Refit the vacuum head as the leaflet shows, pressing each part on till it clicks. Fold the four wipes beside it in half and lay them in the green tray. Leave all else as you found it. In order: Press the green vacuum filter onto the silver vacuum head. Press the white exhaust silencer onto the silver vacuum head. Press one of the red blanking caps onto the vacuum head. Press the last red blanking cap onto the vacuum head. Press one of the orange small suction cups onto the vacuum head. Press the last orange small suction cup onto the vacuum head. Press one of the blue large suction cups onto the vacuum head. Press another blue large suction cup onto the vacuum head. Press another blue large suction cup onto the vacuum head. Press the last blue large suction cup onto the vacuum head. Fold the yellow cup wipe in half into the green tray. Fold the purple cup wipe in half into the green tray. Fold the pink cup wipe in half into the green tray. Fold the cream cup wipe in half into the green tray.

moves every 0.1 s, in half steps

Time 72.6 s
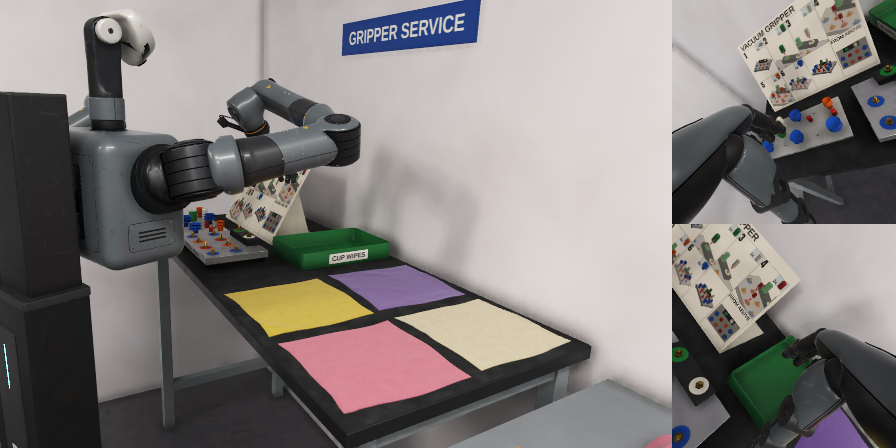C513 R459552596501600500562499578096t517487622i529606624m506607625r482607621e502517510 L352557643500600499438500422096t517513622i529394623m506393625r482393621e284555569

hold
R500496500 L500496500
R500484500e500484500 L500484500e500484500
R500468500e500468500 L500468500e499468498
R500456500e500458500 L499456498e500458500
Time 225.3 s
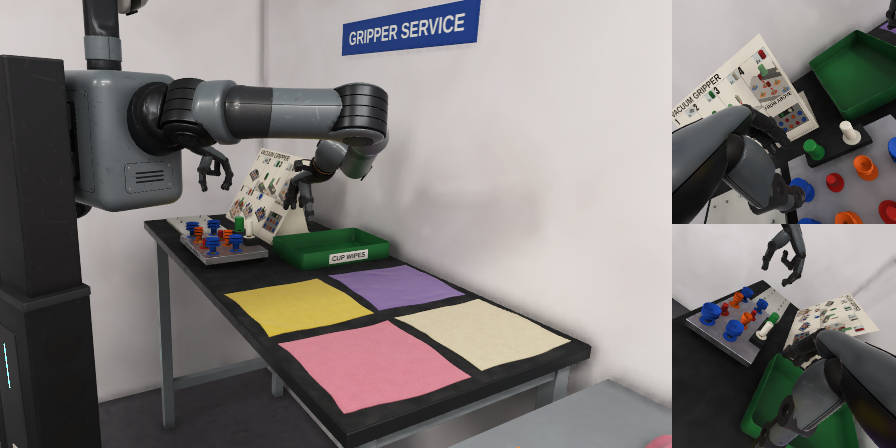C513 R481569576492599514451484586096t517487622i529606623m506607625r482607621e510503467 L415562622500600500425500434050t517487624i527420625m506420625r487459567e328567581

R475422563538516524500e503518494
R485412564541522526500e501520493
R500404565542530528500e498522490 L500500500
R520406559539540528500e498530490
R540412551534546528500e497536486
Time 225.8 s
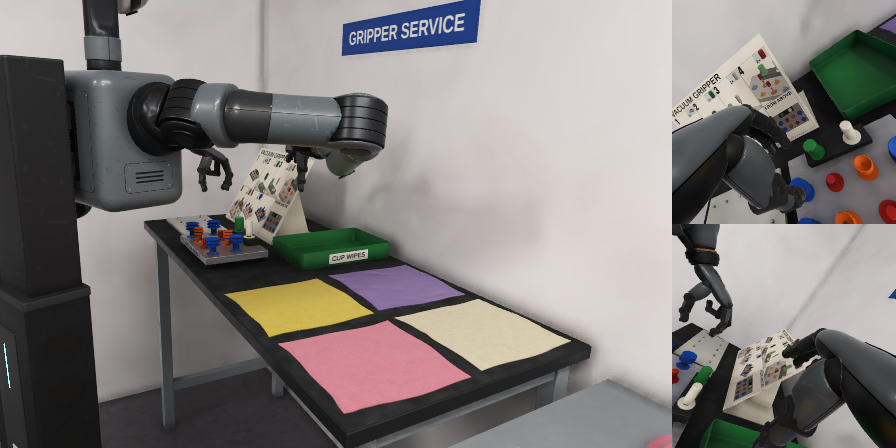C513 R479544595479583552479445581096t517487622i529606623m506607625r482607621e510508465 L415562622500600500425500434050t517487624i527420625m506420625r487459567e328567581

R561428537524552527500e495538485
R576454521511556526500e495532482
R582484502498558526500e494534483
R581512485488556525500e492536479
R574540467475550521500e491536481
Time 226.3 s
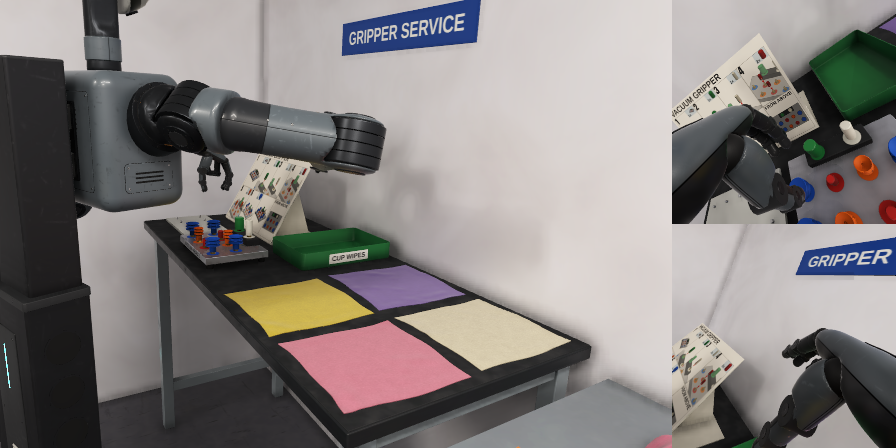C513 R499535599491575565533441573096t517487622i529606623m506607625r482607621e509516461 L415562622500600500425500434050t517487624i527420625m506420625r487459567e328567581

R560556452464544513500e491532481
R547566440456536506500e491528483
R534566431453526501500e492518482
R521562427453518498500e492516485
R511556426453514498500e494514486
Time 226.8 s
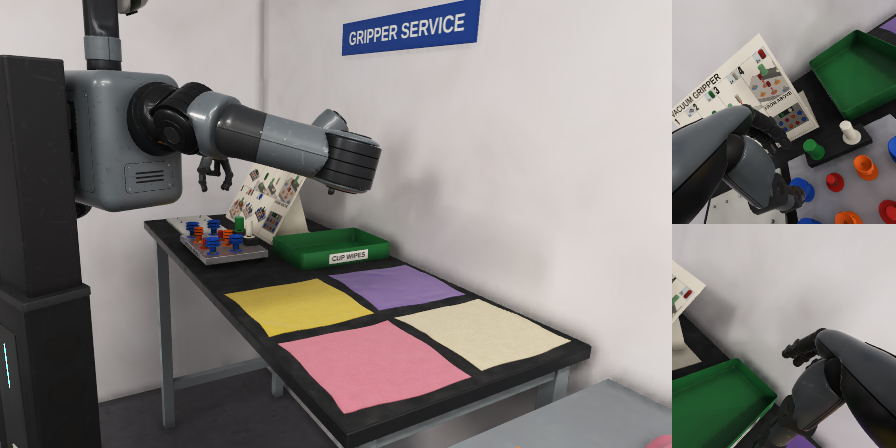C513 R511551581501594534559472576096t517487622i529606623m506607625r482607621e506522456 L415562622500600500425500434050t517487624i527420625m506420625r487459567e328567581

R502548429456508501500e494514489
R497538438463504502500e494512492
R493528448469500501500e495508493
R494520459475500501500e498506496
R496514475483500501500e500504497
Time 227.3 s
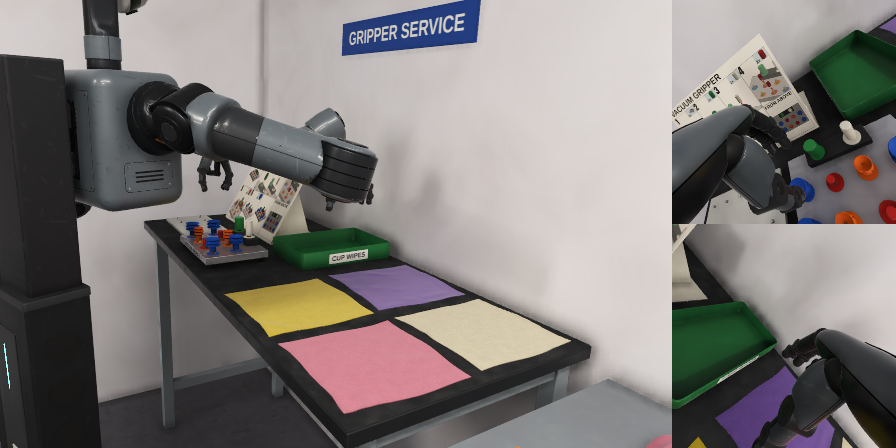C513 R510561564500600503562497578096t517487622i529606623m506607625r482607621e505525453 L415562622500600500425500434050t517487624i527420625m506420625r487459567e328567581

R498506487e499502499
hold
hold
hold
E491497
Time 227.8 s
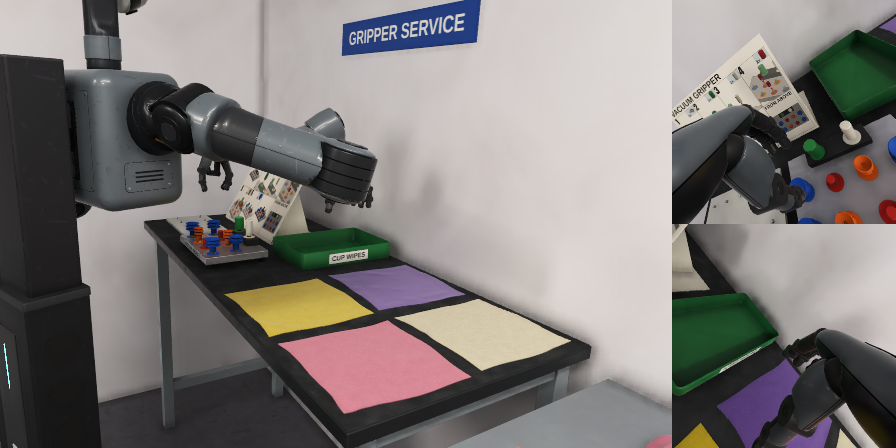C513 R509562562500600500562500578096t517487622i529606623m506607625r482607621e504525453 L415562622500600500425500434050t517487624i527420625m506420625r487459567e328567581

E470488
E439475
E406462
E377451
E358444
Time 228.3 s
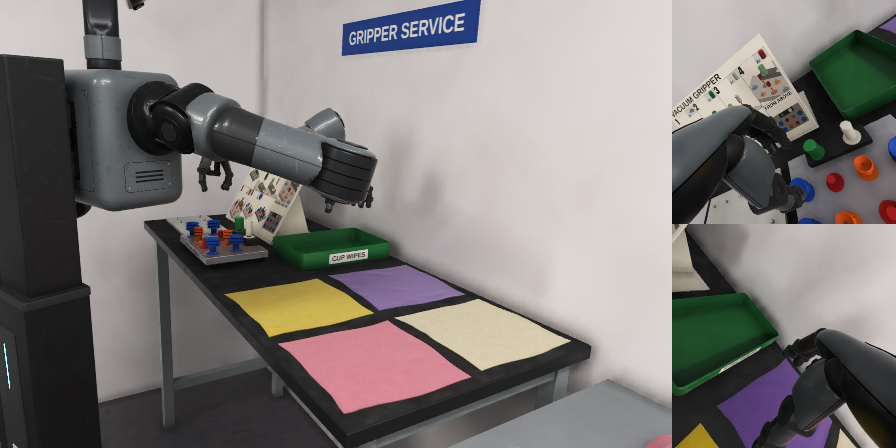C513 R509562563500600500562500578096t517487622i529606623m506607625r482607621e504525453 L415562622500600500425500434050t517487624i527420625m506420625r487459567e328567581

E350440
E355442
E370448
E396458
E430472
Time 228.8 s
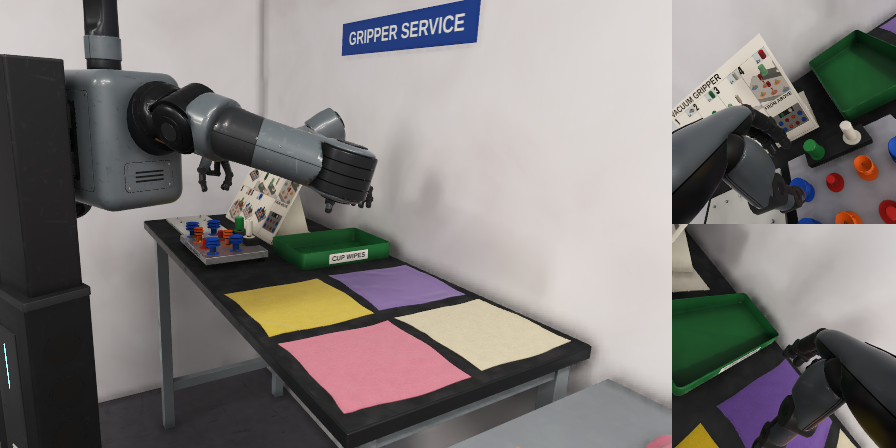C513 R509562563500600500562500578096t517487622i529606623m506607625r482607621e504525453 L415562622500600500425500434050t517487624i527420625m506420625r487459567e328567581

hold
hold
hold
hold
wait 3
E507502
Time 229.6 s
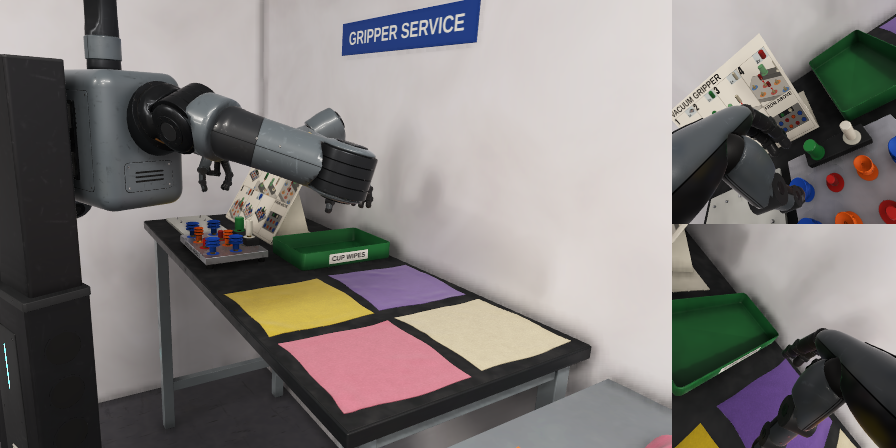C513 R509562563500600500562500578096t517487622i529606623m506607625r482607621e504525453 L415562622500600500425500434050t517487624i527420625m506420625r487459567e328567581

E527507
E557514
E589522
E618529
E639535
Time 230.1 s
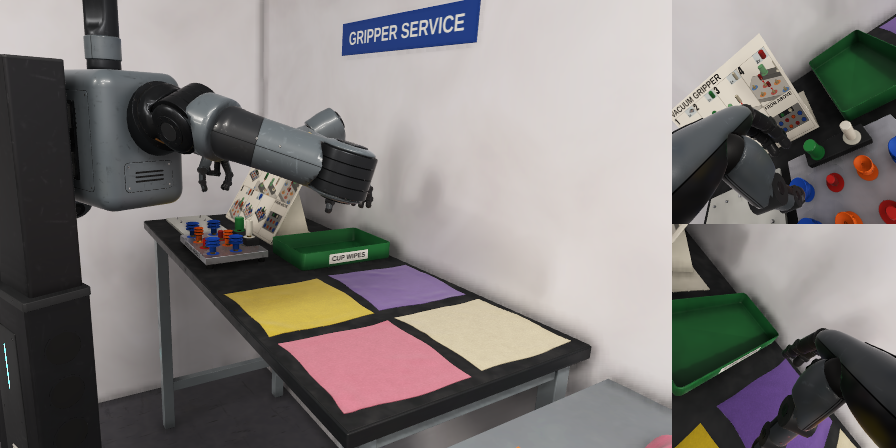C513 R509562563500600500562500578096t517487622i529606623m506607625r482607621e504525453 L415562622500600500425500434050t517487624i527420625m506420625r487459567e328567581

E649537
E648537
E636534
E614529
E583521
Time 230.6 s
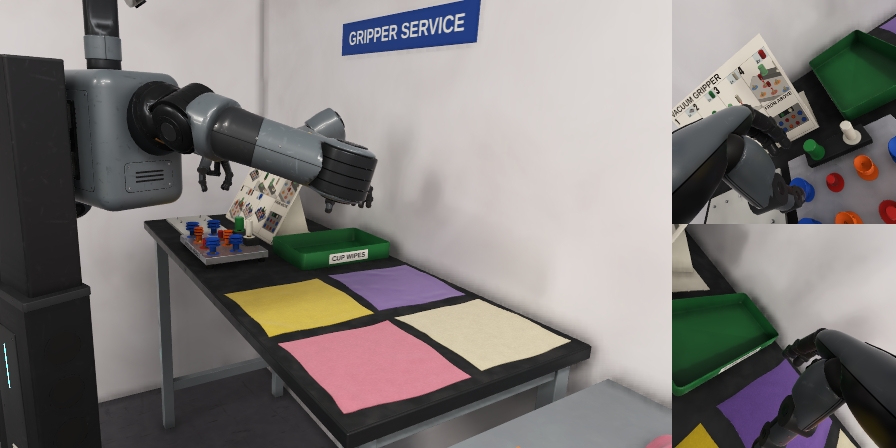C513 R509562563500600500562500578096t517487622i529606623m506607625r482607621e504525453 L415562622500600500425500434050t517487624i527420625m506420625r487459567e328567581

E548512
hold
hold
hold
hold
hold
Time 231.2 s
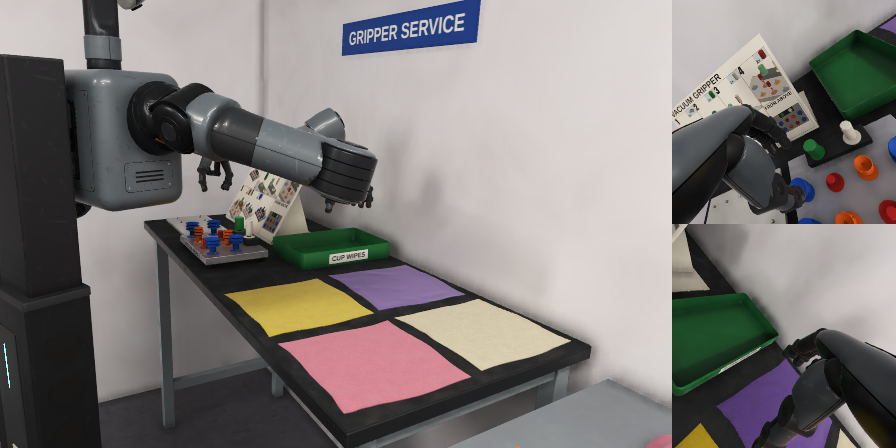C513 R509562563500600500562500578096t517487622i529606623m506607625r482607621e504525453 L415562622500600500425500434050t517487624i527420625m506420625r487459567e328567581

hold
B499500499
B496500490
B489500475
B482501458
R500498492 L500496492 B476501445
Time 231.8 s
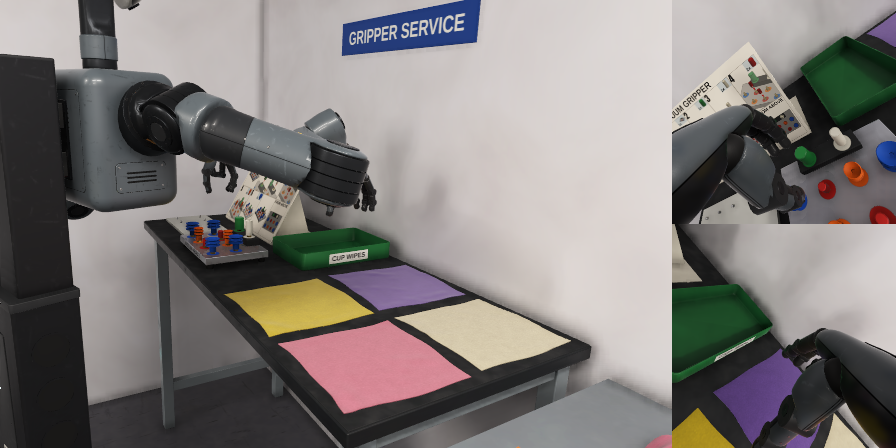C513 R511562552500600499567500574096t517487622i529606623m506607625r482607621e499525442 L421563617500600499421499439050t516487624i527420625m506420625r487459567e331567581

B472502436
R499498494 L501498496 B469502432
B468502431
B470502435
B473502440
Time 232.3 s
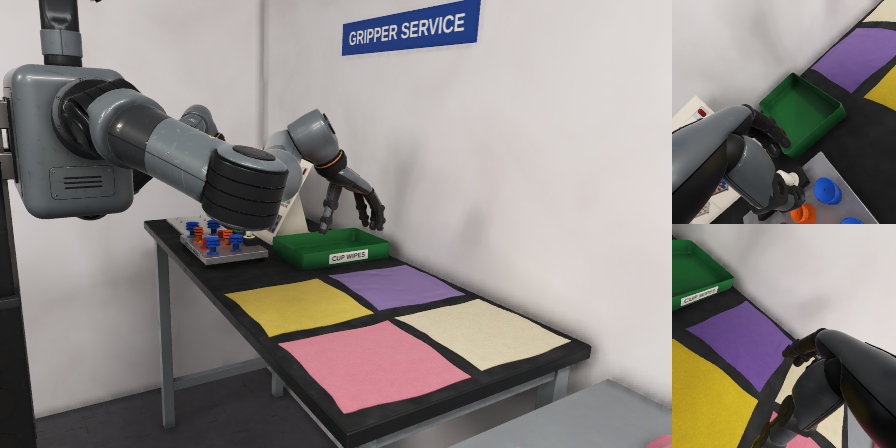C513 R509562505500600500584500555096t517487622i529606623m506607625r482607621e470525402 L439562591500600500408500461050t517487624i527420625m506420625r487459567e343567580

B478501451
B484501466
R502502507 L500502506 B491500481
hold
hold
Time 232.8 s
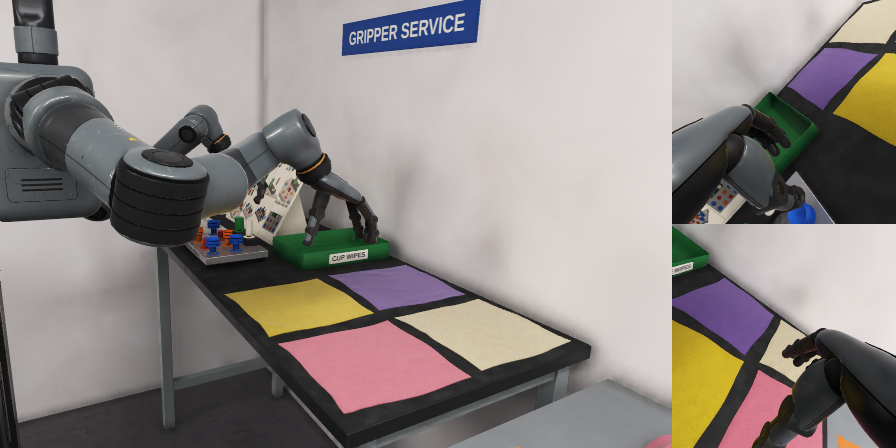C513 R504562484500600500590500545096t517487622i529606623m506607625r482607621e454525388 L444562578500600500404500471050t517487624i527420625m506420625r487459567e348567578

R503500503 L501502503
hold
hold
hold
hold
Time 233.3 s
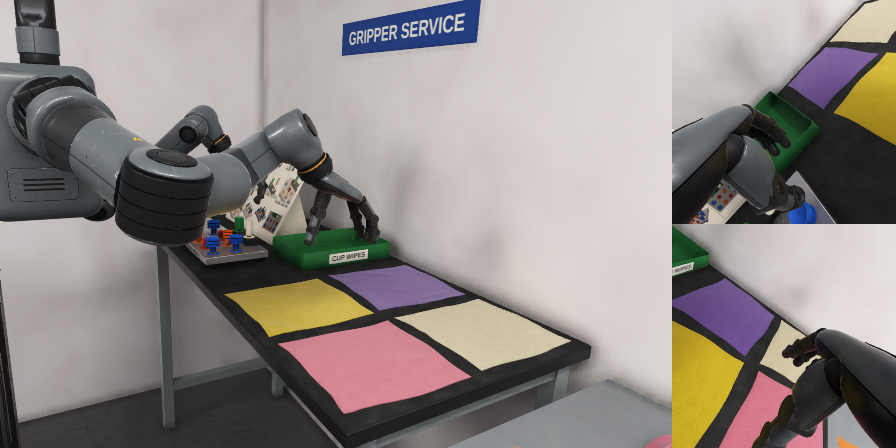C513 R505562485500600500589500545096t517487622i529606623m506607625r482607621e454525388 L444562579500600500404500471050t517487624i527420625m506420625r487459567e348567578

hold
hold
Rr501494501
Rr503467498
Rr505439475
